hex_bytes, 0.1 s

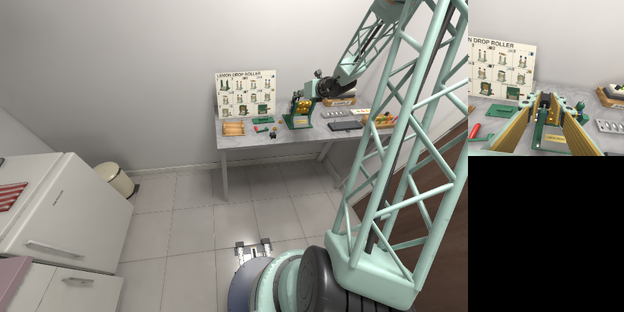R 394 514 931, -11 58 81, 99 0 13, 29. Base. Camera 741, 0 76 65, 100 0 0

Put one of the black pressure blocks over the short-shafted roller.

7928028508047E8801E47800800800
